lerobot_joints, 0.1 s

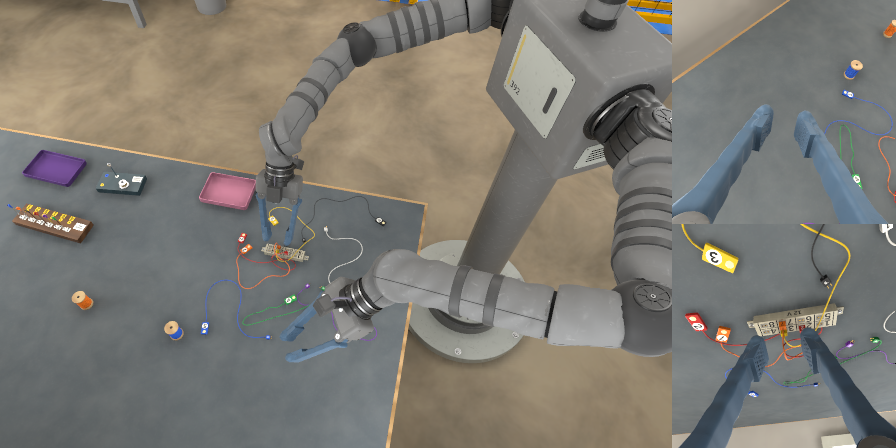R joints 74 16 -80 64 100 -74 7, 696 -1 60, 23 37 -90, -85 52 -1, 36. L joints 101 52 -113 97 -147 52 55, 732 318 187, 77 0 -64, 0 -100 0, 24. Camera 730 610 1016, -16 -52 -84, -95 31 -2
{"right_j1.pos": 74.3, "right_j2.pos": 16.3, "right_j3.pos": -80.2, "right_j4.pos": 64.1, "right_j5.pos": 100.3, "right_j6.pos": -73.7, "right_j7.pos": 7.2, "right_grip.pos": 29, "left_j1.pos": 101.1, "left_j2.pos": 52.4, "left_j3.pos": -113.3, "left_j4.pos": 97.4, "left_j5.pos": -146.6, "left_j6.pos": 52.4, "left_j7.pos": 55.0, "left_grip.pos": 19}

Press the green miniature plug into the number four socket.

{"right_j1.pos": 77.2, "right_j2.pos": 21.8, "right_j3.pos": -80.8, "right_j4.pos": 75.4, "right_j5.pos": 100.0, "right_j6.pos": -77.3, "right_j7.pos": 11.8, "right_grip.pos": 29, "left_j1.pos": 101.1, "left_j2.pos": 52.4, "left_j3.pos": -113.3, "left_j4.pos": 97.4, "left_j5.pos": -146.6, "left_j6.pos": 52.4, "left_j7.pos": 55.0, "left_grip.pos": 19}
